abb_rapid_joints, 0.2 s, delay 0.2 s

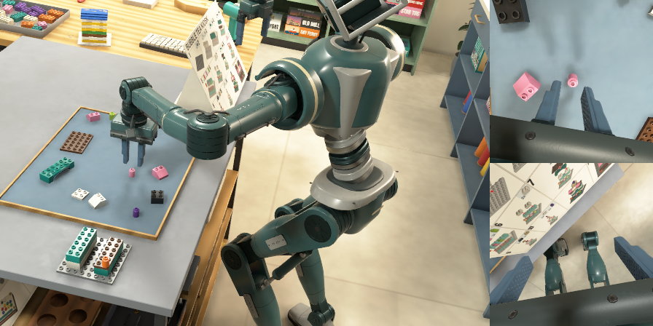R joints 116 26 -91 98 -66 97 -106, 411 -67 249, 0 0 -100, 0 -100 0, 110. L joints 70 101 -77 114 -89 83 -45, 310 488 62, 0 0 -100, 85 52 0, 28. Torso joints 316. Base. Camera -687 1328 979, 49 -66 -57, -74 -66 13
T_ROB_R: MoveAbsJ [115.5,26.0,-91.1,98.4,-65.7,96.5,-106.4], vmax, fine, tool0;
T_ROB_R: g_MoveTo 110.0;
T_ROB_L: MoveAbsJ [69.8,100.7,-76.6,113.6,-89.2,82.6,-45.1], vmax, fine, tool0;
T_ROB_L: g_MoveTo 28.3;
Set_torso [315.8];
Set_base [0.0,0.0,0.0];

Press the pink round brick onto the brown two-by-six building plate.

T_ROB_L: MoveAbsJ [67.0,99.2,-79.3,112.5,-91.5,77.9,-44.7], vmax, fine, tool0;
